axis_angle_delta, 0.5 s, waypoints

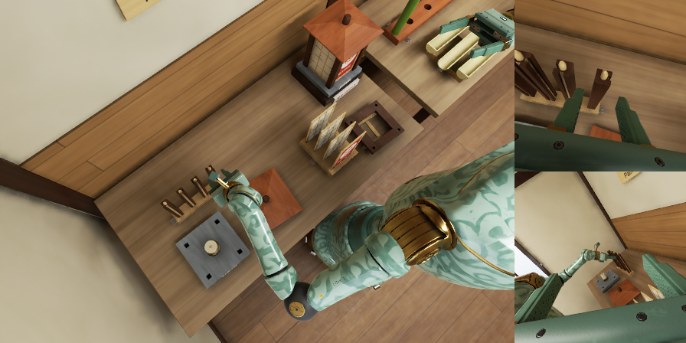R 393 -125 567, 15 99 -7, 92 -17 -35, 110. L 434 563 243, 68 18 -71, 25 -97 0, 44. Base. Camera 132 575 1215, 26 -13 -96, -44 -90 1

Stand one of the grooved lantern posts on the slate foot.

right position: 0.0 0.0 0.0
left position: 5.2 1.2 -5.3; rotation: -0.23 -0.65 -0.73 0.6
base: 0.0 0.0 0.0
